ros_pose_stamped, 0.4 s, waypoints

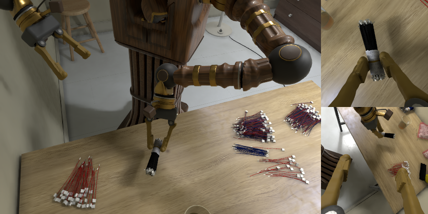R 458 -54 257, -1 72 -70, 100 7 6, 87. L 473 209 59, 62 18 -77, 20 -98 -7, 22. Camera 785 333 639, -60 -24 -77, -43 90 5
right_pose: {position: {x: 0.4578, y: -0.0540, z: 0.2566}, orientation: {x: -0.618, y: -0.683, z: -0.284, w: 0.266}}
right_gripper: {position: 0.0872}
left_pose: {position: {x: 0.4727, y: 0.2095, z: 0.0589}, orientation: {x: -0.936, y: -0.083, z: -0.335, w: 0.066}}
left_gripper: {position: 0.0217}

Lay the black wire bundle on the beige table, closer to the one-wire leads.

right_pose: {position: {x: 0.4741, y: -0.0061, z: 0.2443}, orientation: {x: -0.587, y: -0.713, z: -0.288, w: 0.252}}
right_gripper: {position: 0.0822}
left_pose: {position: {x: 0.4730, y: 0.2092, z: 0.0729}, orientation: {x: -0.933, y: 0.085, z: -0.347, w: 0.034}}
left_gripper: {position: 0.0003}
